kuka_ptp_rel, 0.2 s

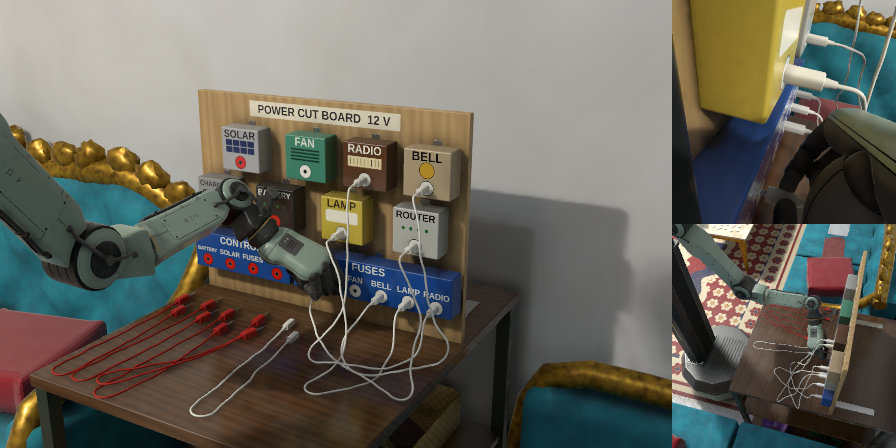R joints 1 31 65 -41 -76 104, 773 -152 76, 43 -6 -90, -6 -100 4, 0, tips 21 43 128, 25 68 131, 8 54 75, -14 52 67. Torso joints 645. Base. Camera -471 -949 694, 81 50 -31, 52 -85 -1

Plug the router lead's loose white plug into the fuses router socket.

PTP_REL {A1 0.01, A2 -0.05, A3 0.02, A4 0.01, A5 0.02, A6 0.01}
SET_thumb({thumb_x -0.1, thumb_y 1.1, thumb_z -0.2})
SET_index({index_x 0.0, index_y -0.8, index_z -1.0})
